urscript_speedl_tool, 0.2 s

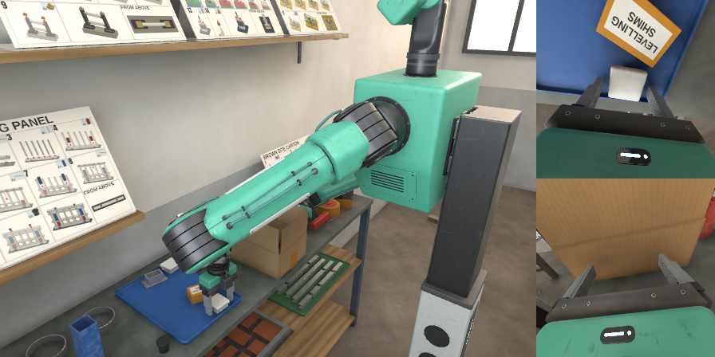R 70 754 1324, -59 22 -77, -79 0 61, 110. L -141 796 921, 0 100 -1, 64 1 77, 76. Base. Camera 1619, 0 39 92, 100 -1 0

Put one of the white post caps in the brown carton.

speedl(in_tool([0.000, 0.000, 0.000, 0.00, 0.00, 0.00]), a=5) # right
rq_move(0) # right
speedl(in_tool([-0.001, 0.003, -0.001, 0.00, 0.03, 0.00]), a=5) # left
rq_move(139) # left
set_base([0.000, 0.000, 0.00])
